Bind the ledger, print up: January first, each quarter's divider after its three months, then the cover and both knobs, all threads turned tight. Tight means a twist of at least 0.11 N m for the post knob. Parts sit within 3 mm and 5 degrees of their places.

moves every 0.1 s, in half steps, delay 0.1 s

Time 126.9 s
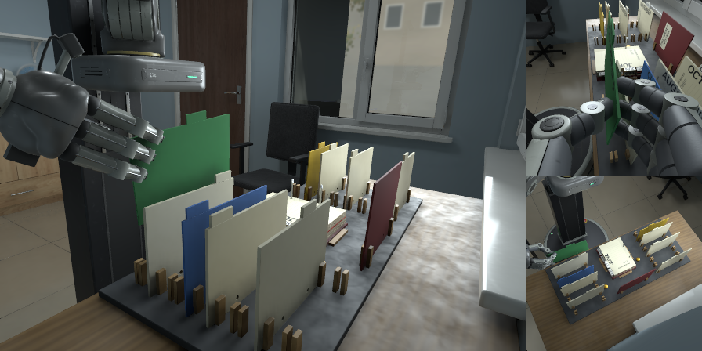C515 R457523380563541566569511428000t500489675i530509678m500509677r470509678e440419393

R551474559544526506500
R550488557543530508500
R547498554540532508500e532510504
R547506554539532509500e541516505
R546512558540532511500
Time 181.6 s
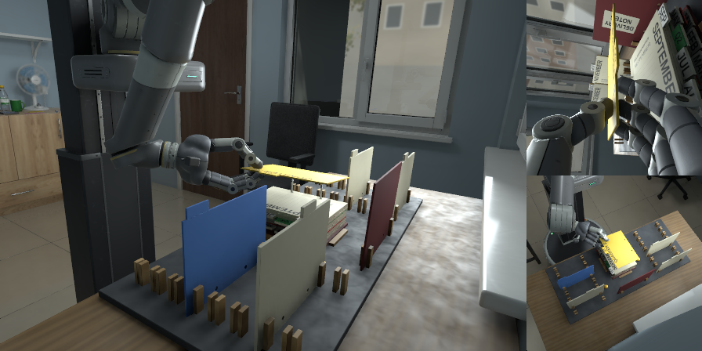C515 R497549442598516512486598486000t500489675i530510677m500509678r470509677e471457396

R500500500500502500500
hold
hold
R500506497498500501500
R500514497
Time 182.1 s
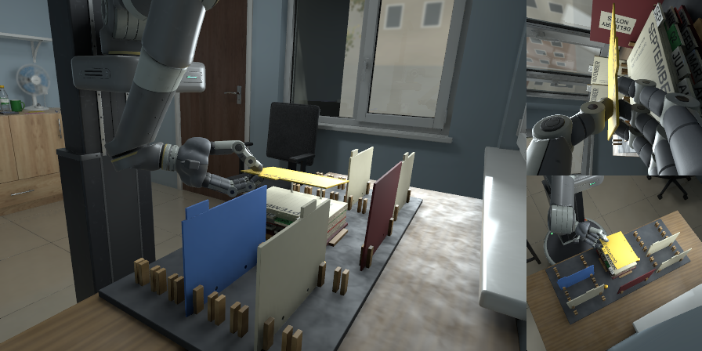C515 R497549442598516511485598486000t500489675i530510677m500509678r470509677e472458396

R502518499
R502518499500502500500
R500514497
R500510497498500501500
R503506500
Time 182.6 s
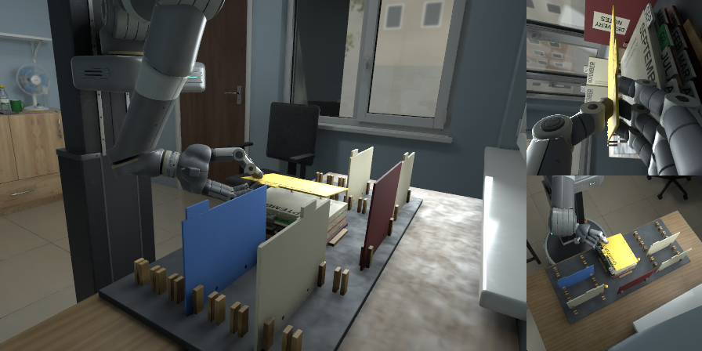C515 R497554441598517510485598486000t500489675i530510677m500509678r470509677e471462396

R503502503498500501500
R498500504497500503500
R495500504496500501500
R496500501496500501500
R497500497497500503500
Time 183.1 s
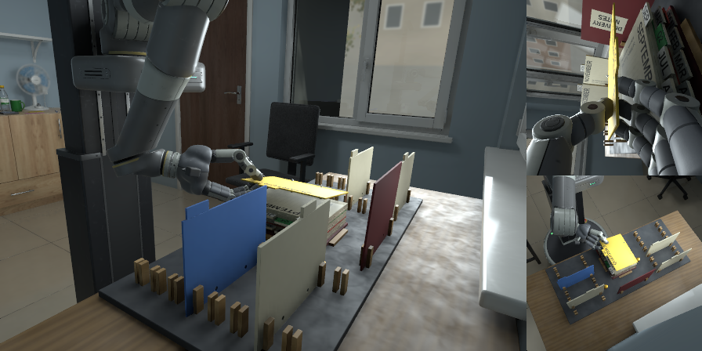C515 R497555442598519509483597483000t500489675i530510677m500509678r470509677e472462396

R500498497495500504500i500485493
R500498500493500504500
R500498503493500504500
R501498502495500504500
R501500502497500503500
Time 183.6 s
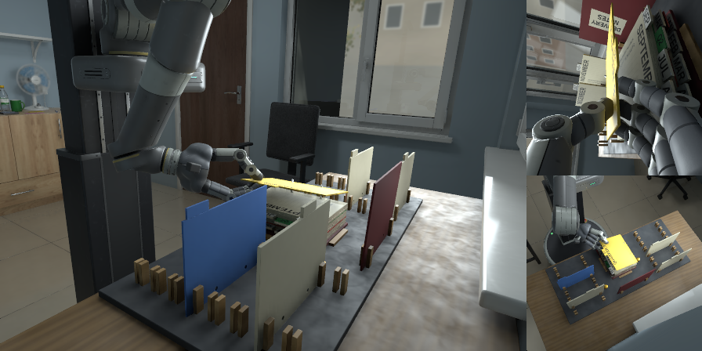C515 R497554442597522508480596478000t500489675i530510677m500509678r470509677e474460398

hold
hold
hold
R500500500t500513494i500493497m500492497r500494498
Rt500499500i500499500m500499500r500499500
Rt500498500i500501500m500501500r500501500
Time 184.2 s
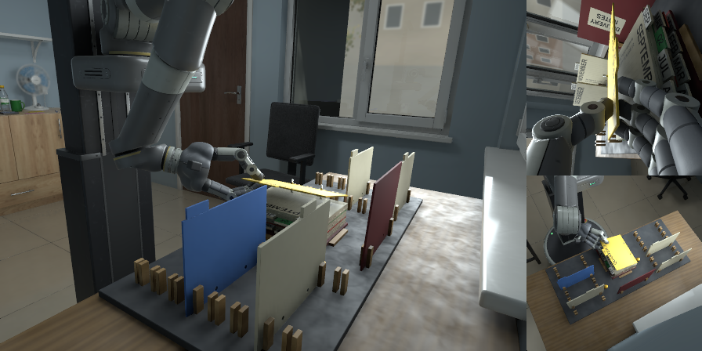C515 R497555442597524508479595477000t500489675i530510677m500509678r470509677e475459398

R498500501t500498500i500503500m500503500r500503500
R496500501t500498500i500504500m500504500r500504500
R494500502t500498500m500504500r500504500
R488502505r500502500
R479504509
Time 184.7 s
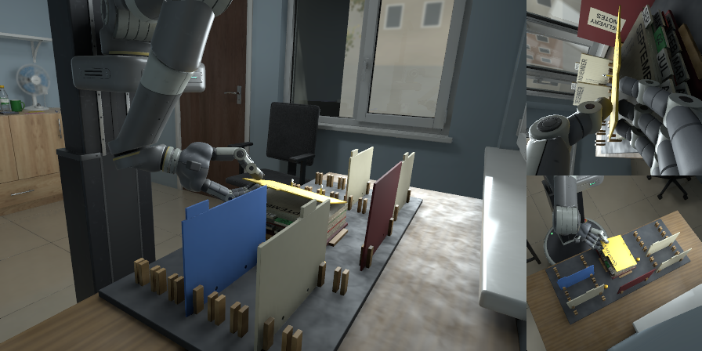C515 R496555442597523508479595477005t500485676i530514678m500514678r470513677e475460398

R469510516
R463516518t500499499i500500499
R466522515e470544486
R471524511e478542492
R473522502e473530489
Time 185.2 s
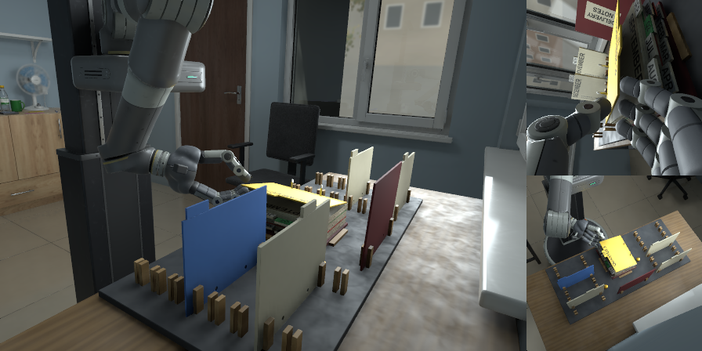C515 R487559446597523508479595477008t500484675i530515677m500515678r470514677e465471392

R474518493
R484510487497498500500
R496504485494498499500
R504500486493498501500m500501499r500501500
R507500489493498501500t500499501i500500501m500501500
